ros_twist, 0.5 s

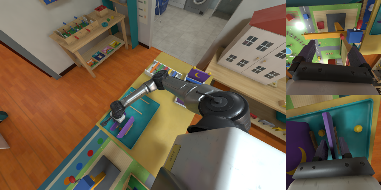R 422 -57 72, 1 34 -94, 100 -3 0, 35. L 349 383 329, 8 -5 -100, -28 -96 2, 94. Base. Head -57 64. Camera 194 -51 796, 24 -36 -90, -84 -55 0

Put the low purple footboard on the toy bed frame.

right_twist: {linear: {x: 0.000, y: 0.000, z: 0.000}, angular: {x: 0.00, y: 0.00, z: 0.00}}
right_gripper: {position: 0.000}
left_twist: {linear: {x: 0.000, y: 0.000, z: 0.000}, angular: {x: 0.00, y: 0.00, z: 0.00}}
left_gripper: {position: 0.094}
cmd_vel: {linear: {x: 0.000, y: 0.000}, angular: {z: 0.000}}
head: {pan: 0.00, tilt: 0.00}
